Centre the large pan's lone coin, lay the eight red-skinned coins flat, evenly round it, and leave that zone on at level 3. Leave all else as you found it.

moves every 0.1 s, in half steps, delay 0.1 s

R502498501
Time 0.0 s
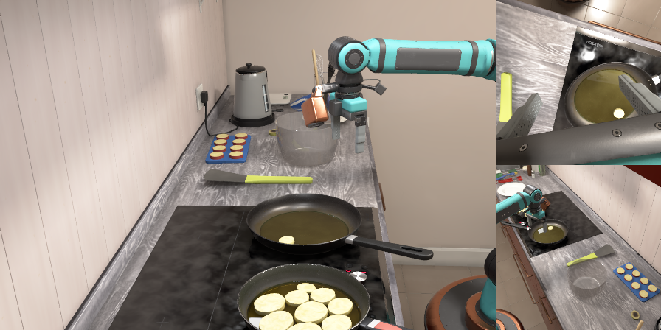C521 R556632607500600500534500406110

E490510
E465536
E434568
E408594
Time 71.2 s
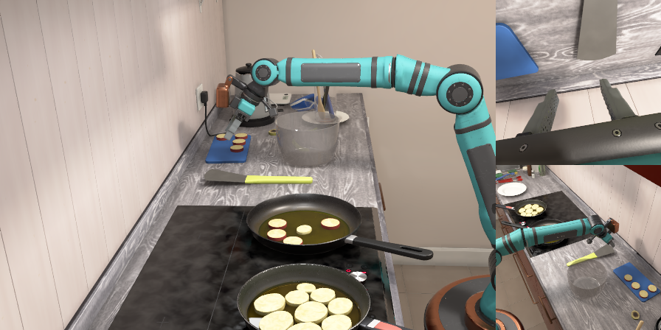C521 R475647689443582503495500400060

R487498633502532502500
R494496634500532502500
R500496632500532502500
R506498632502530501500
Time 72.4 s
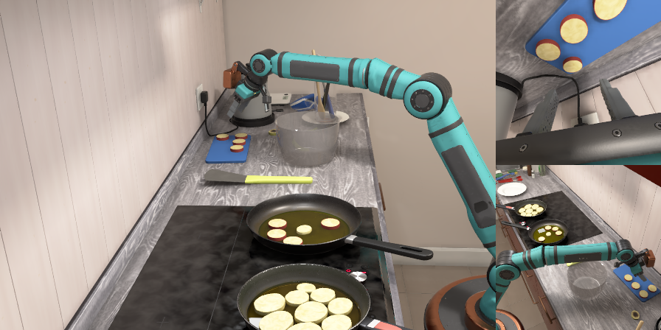C521 R481652760452581532444499417060

R518584553502512499500
R513574530503508500500
R507554512
R502536503
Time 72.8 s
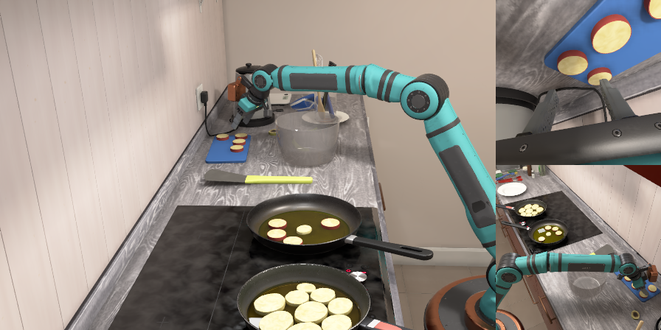C521 R484667770454581536438500422060

R503516500500500500500
hold
R503498498
hold
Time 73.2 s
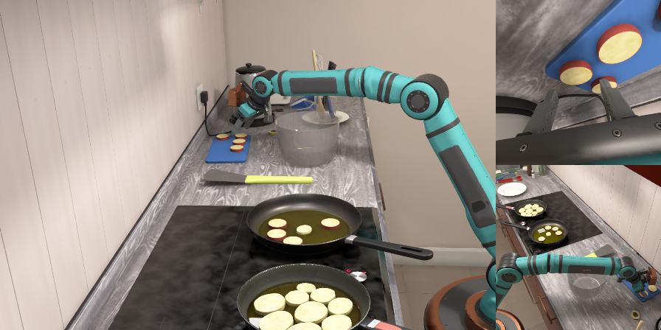C521 R484671770455581536438500422060

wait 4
R503494498
hold
hold
hold
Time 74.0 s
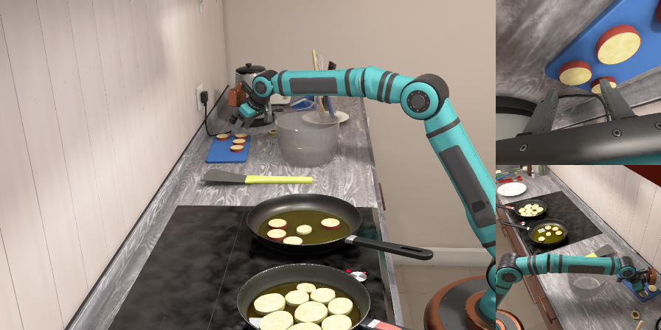C521 R484671770455581536438500422060

R503504500
R503512500
R503520500
R502522499
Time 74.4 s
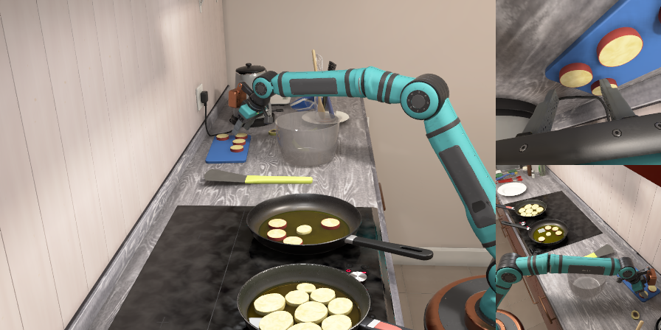C521 R484672770455581536438500422060

R502518499
R502510499
hold
R503498498
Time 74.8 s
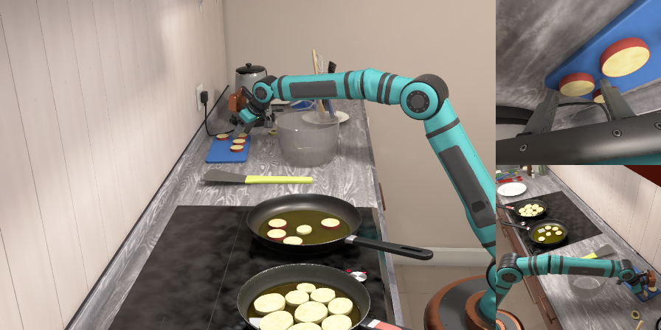C521 R484676770455581536438500422060

R503498498500500500497
hold
R503496500500500500497
R503496500
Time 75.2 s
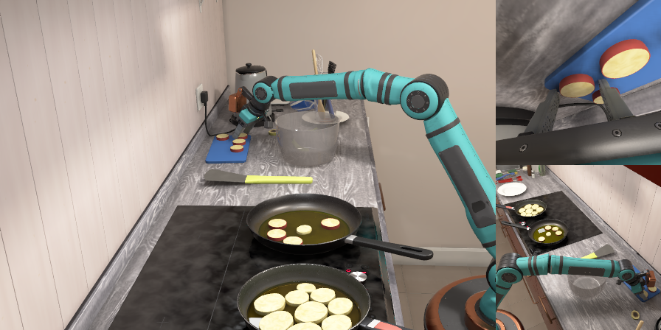C521 R484676770455581536438500422055

R503496500500500500497
hold
R502496499500500500497
hold
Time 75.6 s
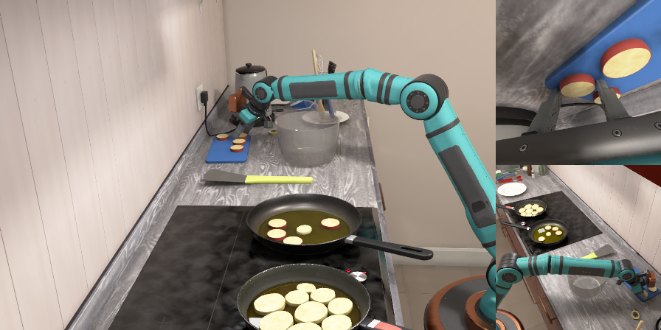C521 R484676770455581536438500422049

R503496498500500500497
hold
hold
hold
R502484499
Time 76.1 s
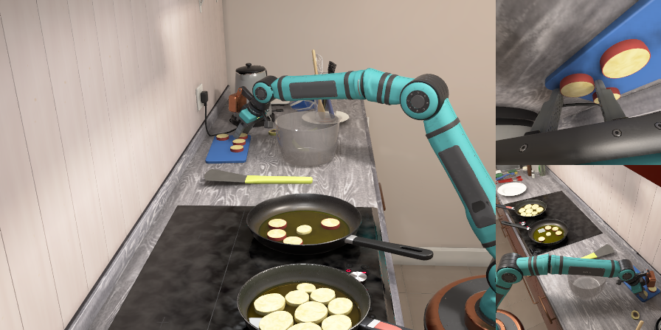C521 R484676770455582536438500422046

R503466498
R504434492
R506406485501496502500
R509386473500492500500
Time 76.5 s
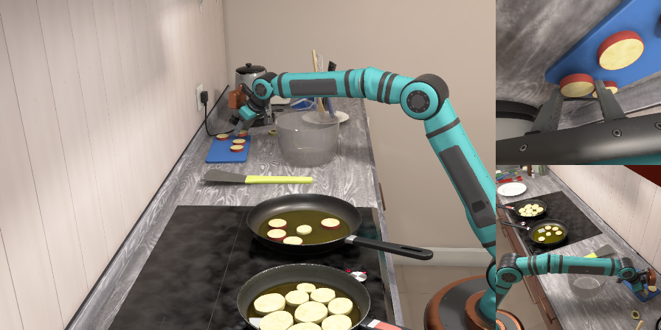C521 R484671770455582536438500422046

R515380458500488500500
R520384437500484500500
R525396419500482500500
R529414402500480500500
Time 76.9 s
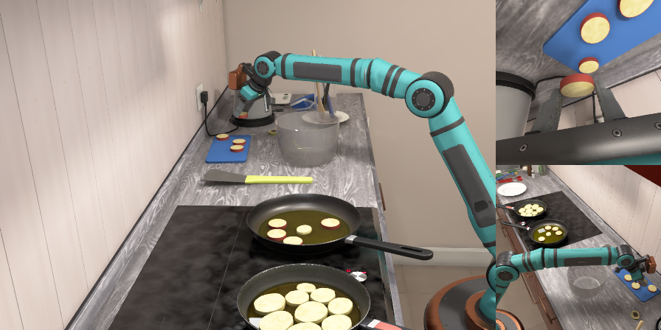C521 R486649761452582533444500417046

R533430390500480500500
R534450379498478501500
R538464375498478501500
R536478371498476501500
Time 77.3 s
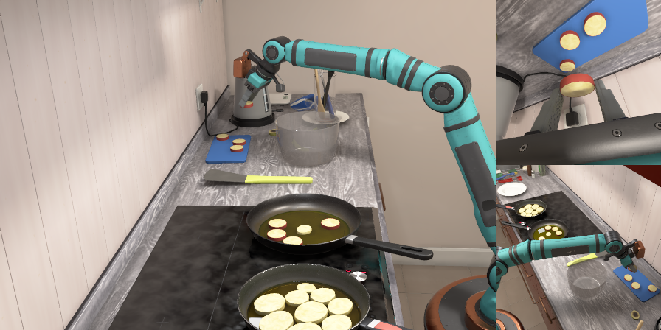C521 R491638744449581527454501411046

R537488369500476500500
R537496369499476498500
R539502369499476498500
R539506368499474498500
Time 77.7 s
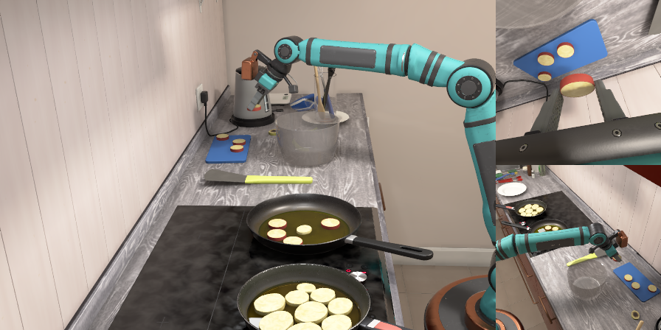C521 R497635720445581519467501405046

R540506369498472501500
R538506368498472501500
R538506369498472500500
R537508368500472498500
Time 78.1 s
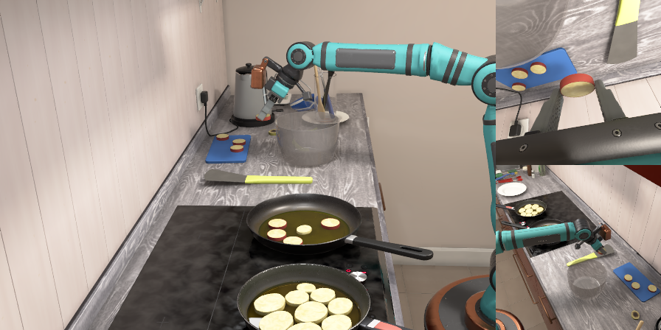C521 R505637693443582509486500401046

R538508368500472498500
R540508369498472498500
R540506369498472500500
R539506368498472500500
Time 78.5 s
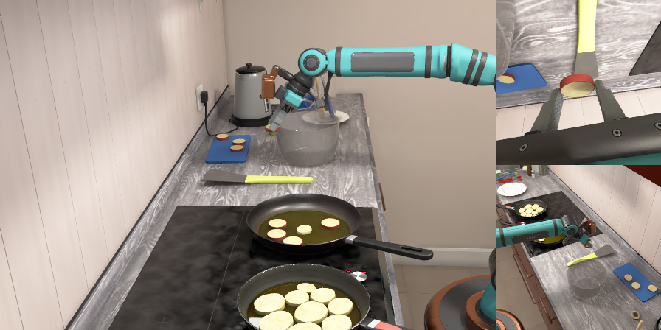C521 R511639670443582499503500400046

R539506368500472500500
R539506367500474498500
R539508368498474498500
R538506369498474500500
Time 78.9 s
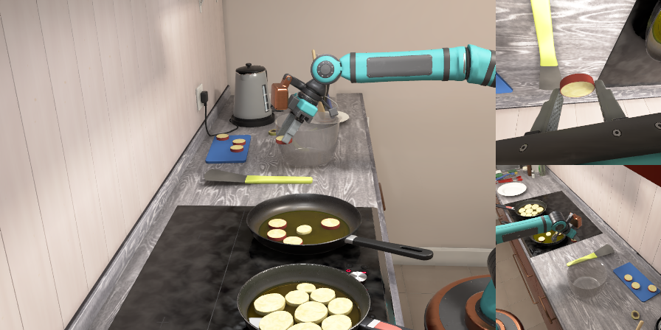C521 R517641649444582491518501402046

R537508369498474500500
R537506367498474499500
R539508368498474499500
R538510369500476500500
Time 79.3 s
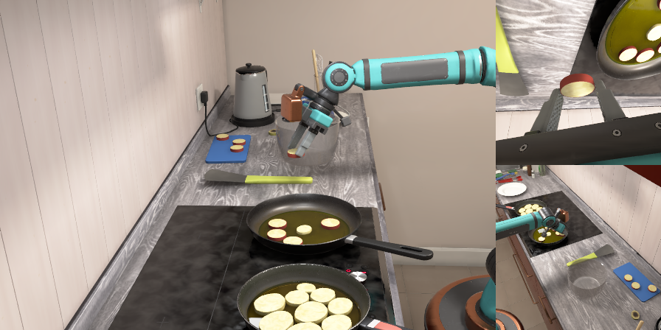C521 R524643625447583482533501406046

R539516369500476500500
R538520370498478499500
R538526372498478499500
R535536376498480499500
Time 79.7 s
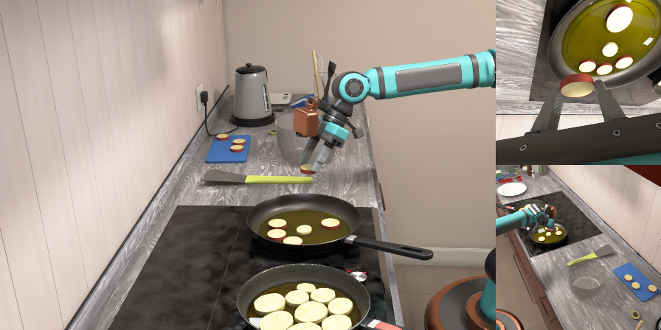C521 R531646601450583474547501412046

R534546381498480499500
R532562391498482499500
R527572405498484499500
R519578431
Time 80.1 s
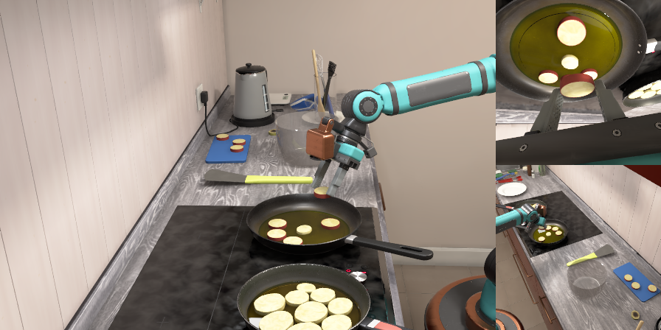C521 R537654579454583468557501418046

R512574457500494500500
R507558478
R505538491
R502518497
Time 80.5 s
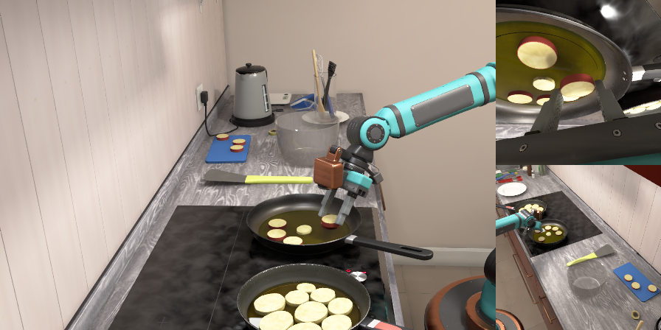C521 R540669569456583466561501421046

R502504501
hold
hold
hold
R502498501
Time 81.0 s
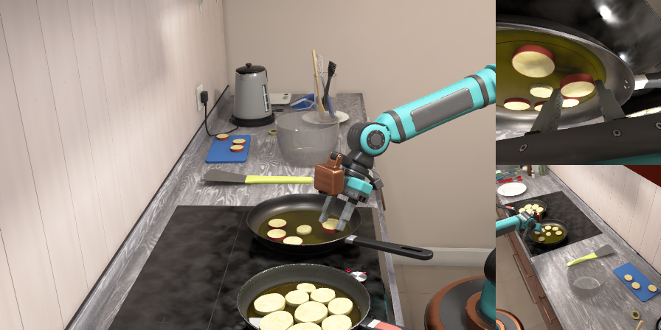C521 R540670569456583466561500421046

R500498503
hold
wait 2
R503508500
R503518500
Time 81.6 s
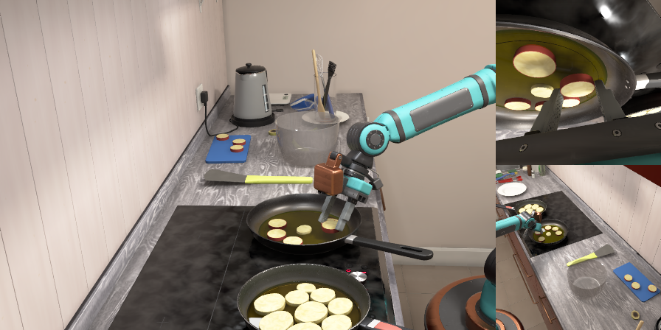C521 R539670569456583466561500421046

R502526501
R502526501
R502522501
R503514500
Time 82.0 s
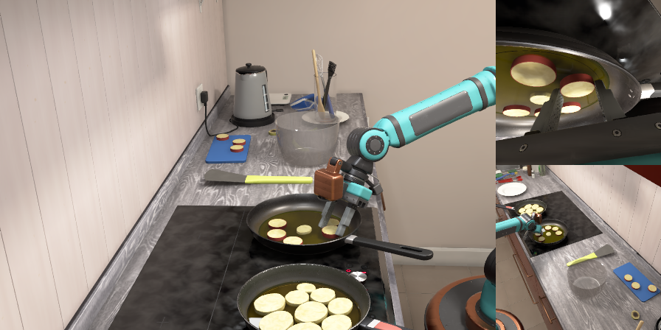C521 R539674570456583466561500421046

hold
hold
hold
R500502500498500499510
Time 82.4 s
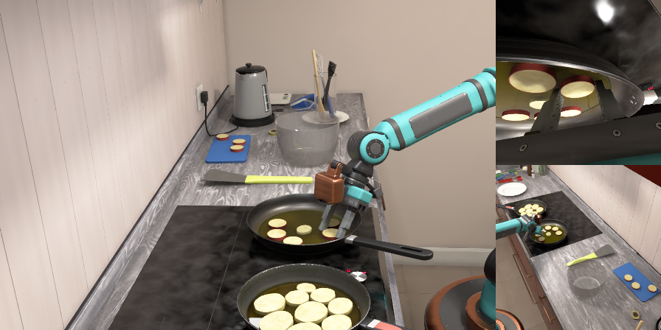C521 R540676570455583466561501421046

hold
hold
hold
hold
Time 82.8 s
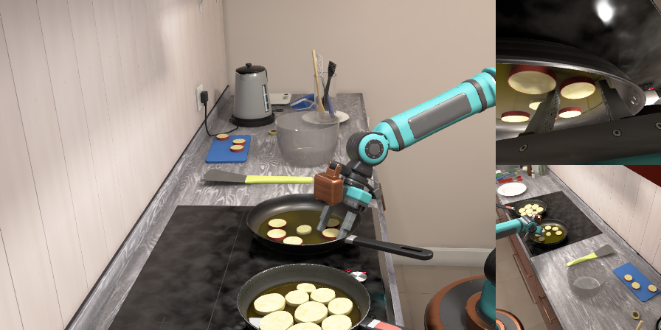C521 R539676569456583465562500421057

hold
R502486501
R502470504
R499440512
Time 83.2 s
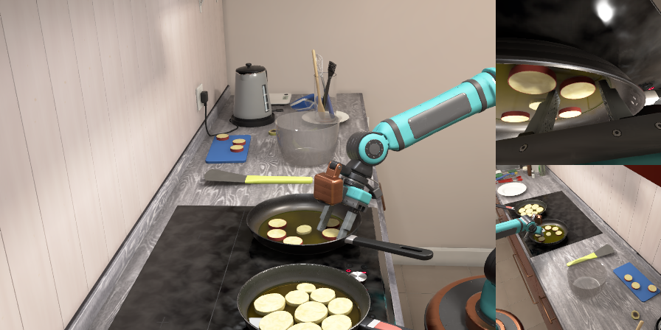C521 R539676569456583465562500421057

R493416525500502500500
R483402548500506500500
R475404572500512500500
R467418593502516501500
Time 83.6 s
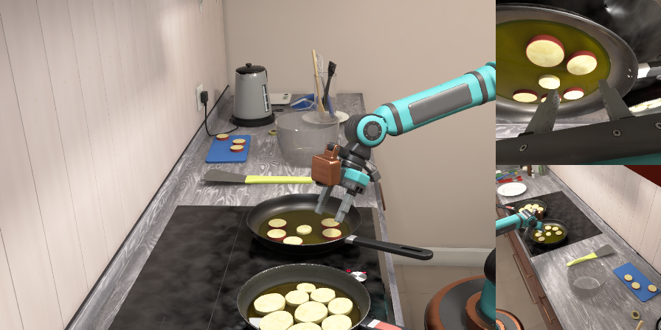C521 R538663574456583466560500420057

R462434606502518501500
R459450615502518501500
R459462619500518500504
R456474623499520502500
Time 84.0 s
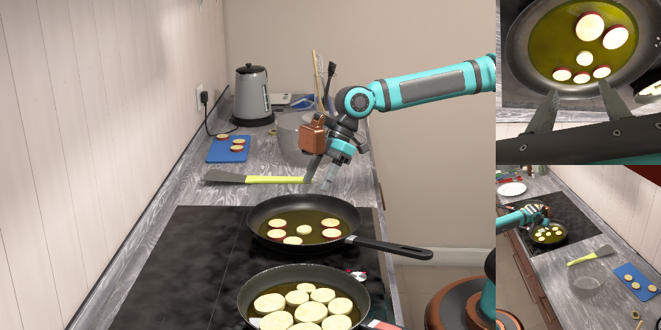C521 R530650594452583471551500414058

R456482625499520502500
R456490626502522501500
R456494625502522501500
R454496626502524501500
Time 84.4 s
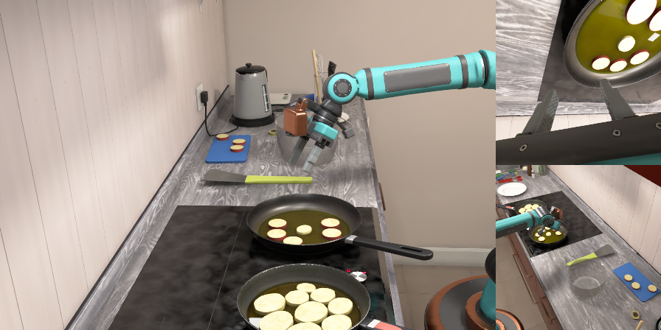C521 R523647614449583476541499409061

R455498626501524503500
R455500626502526501500
R456500627502526501500
R456498627502526501500
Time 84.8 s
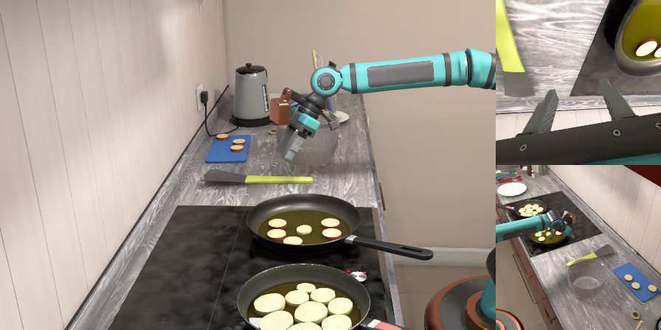C521 R514646640445583485525500403061

R455498625501526502500
R455498626502526502500
R456500625500526502500
R455500626500526500500
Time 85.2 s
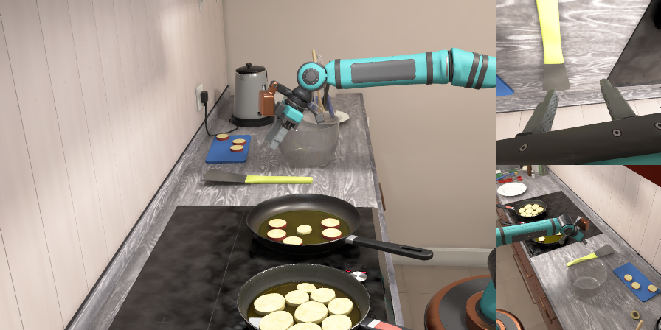C521 R506646660444582493512500401061

R456500625502526500500
R457498624502526500500
R456498624502526502500
R457498624502526502500
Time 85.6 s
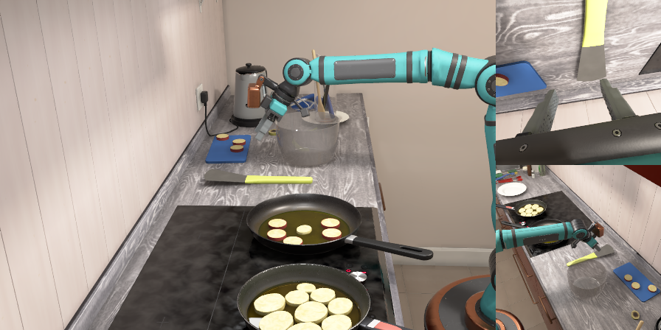C521 R498647683443582502496500400061

R456498624502526502500
R457498624502524502500
R456498625500524502500
R456498625500524502500
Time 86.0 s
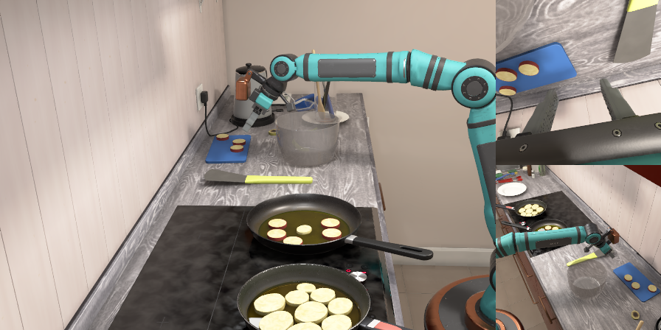C521 R490647706444582511480500402061

R458498623500524502500
R458500622502522501500
R458506623503520501500
R457512622503520501500
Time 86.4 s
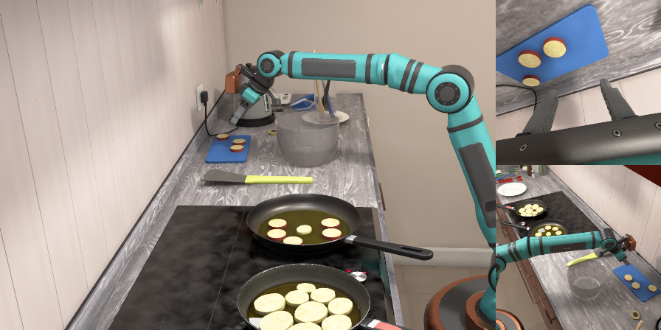C521 R480647732446582520465500406061

R460518621501520502500
R459526618501520502500
R461536614501518502500
R466554605502516499500
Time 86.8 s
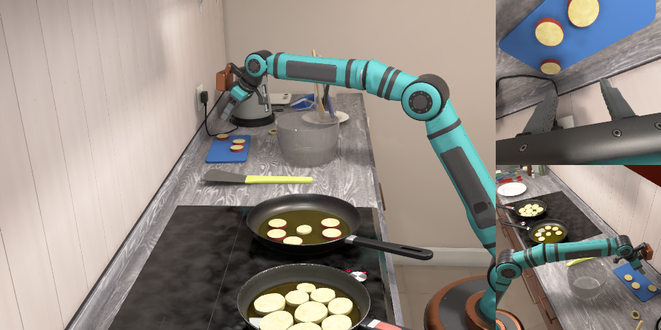C521 R473651751448582526455499411061

R471566589502514499500
R480572565
R489568539501506502500
R494552518
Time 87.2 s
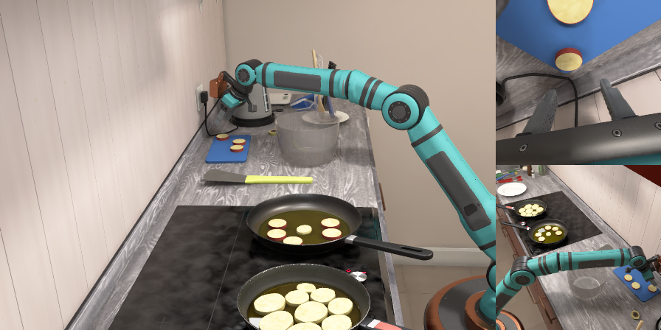C521 R467662768451582530447500415061

R500532504
R502514499
hold
R502498499
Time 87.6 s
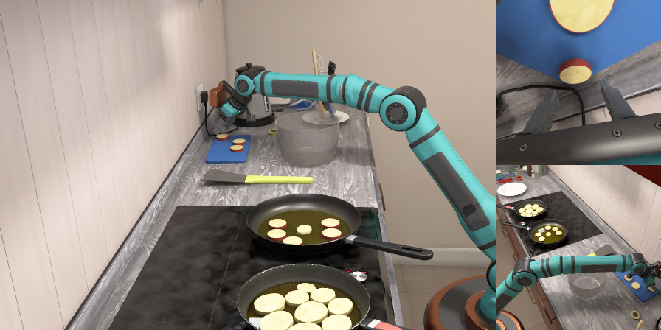C521 R466670771451581531446500416061

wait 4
R503496498
R505496497
hold
hold
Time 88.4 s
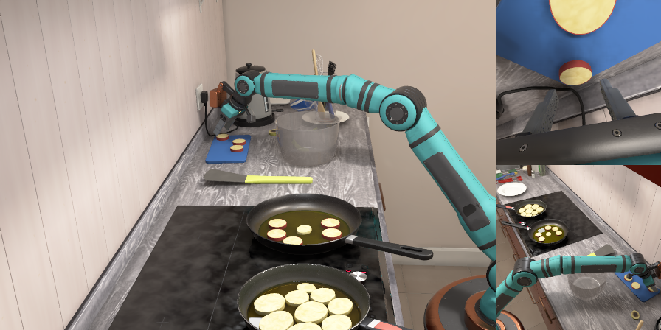C521 R466671771451581531446500416061

hold
R502502499
R502510499
R502520499
R502522499
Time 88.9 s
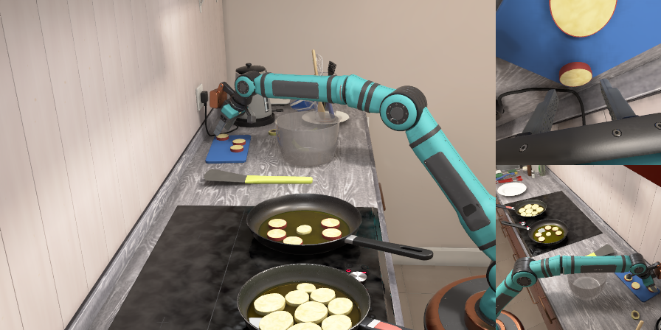C521 R466672771451581531446500416061

R503518498
R503510498
R502502499
R502498499
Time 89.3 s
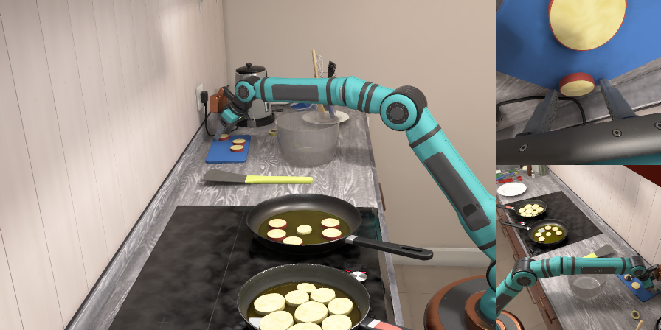C521 R466676771451581531446500416061

R502498499500500500497
hold
hold
R503496498500500500497
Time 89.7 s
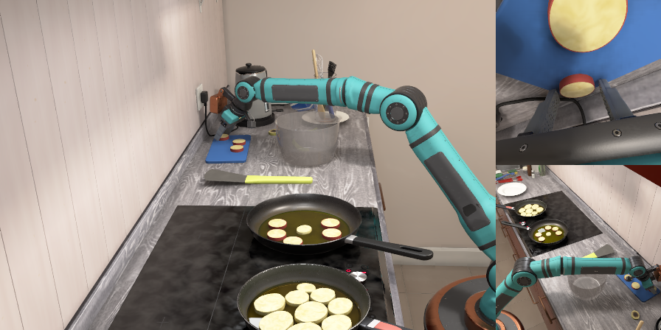C521 R466676771451581531446500416058

hold
R502496499500500500497
hold
R502496499500500500497
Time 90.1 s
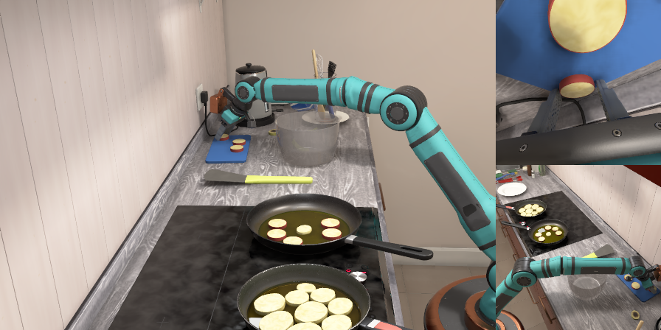C521 R466676771451582531446500416052

hold
R504496500501500502497
hold
hold
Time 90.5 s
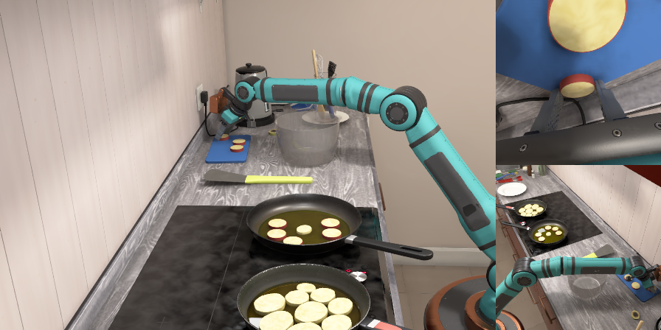C521 R466676771451582531446500416047

R502496499
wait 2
R503484498
R504466495
R507436486
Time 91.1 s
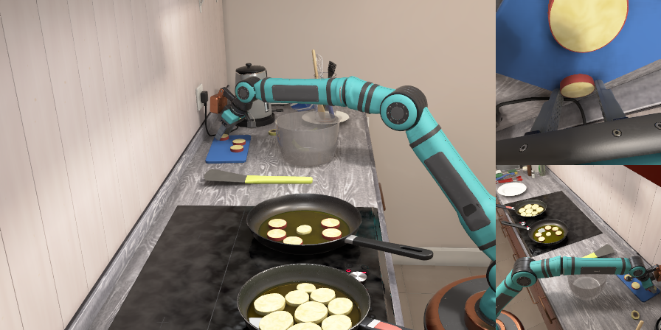C521 R466676771451581531446500416046

R512414474500498500500
R521402451500496500500
R529404430500494500500
R537418408500494500500
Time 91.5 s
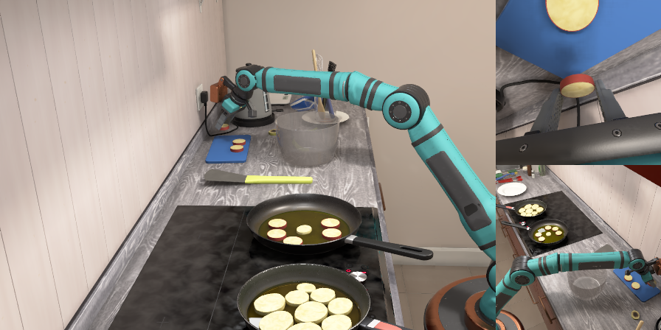C521 R468661765450581531447500415046

R541432395500492500500
R544450387500492500500
R547462382499492498500
R547474379499492498500
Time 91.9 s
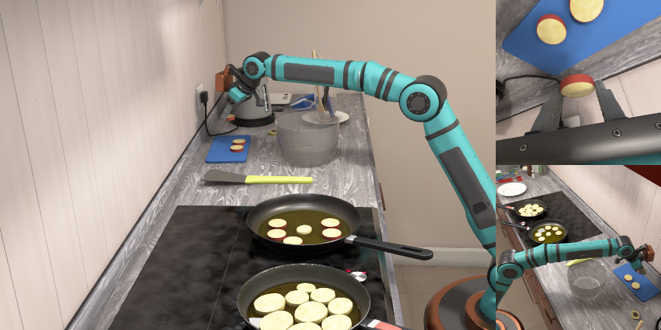C521 R476649746449581529451500413046

R546480376499490498500
R548486377500490500500
R550490378500490500500
R550494375498490501500
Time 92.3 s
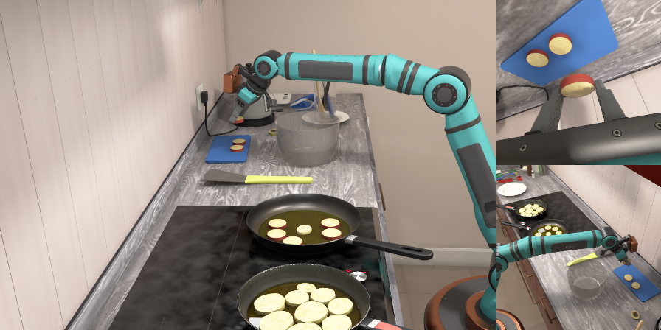C521 R483647727448582526456501410046

R550496377497490499500
R546496375497488499500
R546496377499488498500
R548498376499488498500
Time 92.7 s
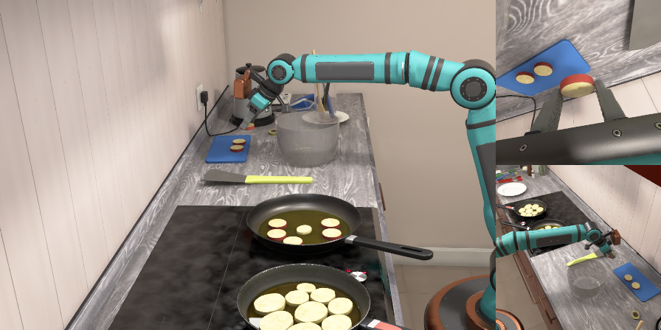C521 R492646701447582522462500407046

R550498375499490498500
R550496377499490498500
R547496377498488501500
R547496376498488501500
